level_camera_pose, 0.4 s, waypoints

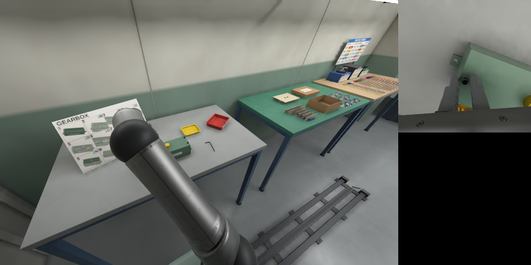R -292 556 536, 0 100 0, 61 0 79, 16. Base. Camera 650, 0 62 78, 100 0 0
R427639384500600500561500579016 B500500500

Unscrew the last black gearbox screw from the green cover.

R427639384500600500561500579000
